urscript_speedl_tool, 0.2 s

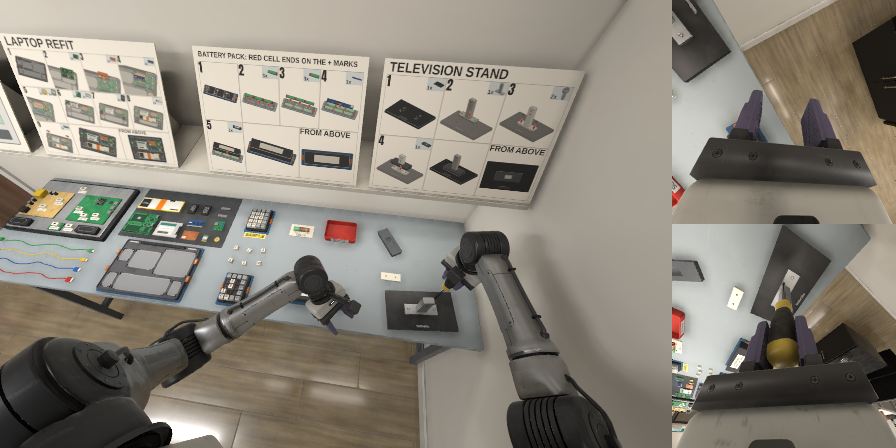R 322 674 277, 1 100 0, 60 -1 -80, 29. L 9 730 182, 41 82 -41, -71 0 -71, 50. Base. Head 40 56. Camera 912, 0 83 56, 100 0 0

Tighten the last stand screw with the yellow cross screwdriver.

speedl(in_tool([-0.023, 0.056, 0.042, 0.03, -0.01, -1.19]), a=5) # right
rq_move(254) # right
speedl(in_tool([0.000, 0.000, 0.000, 0.00, 0.00, 0.00]), a=5) # left
rq_move(121) # left
set_base([0.000, 0.000, 0.00])
set_head([0.00, 0.00])
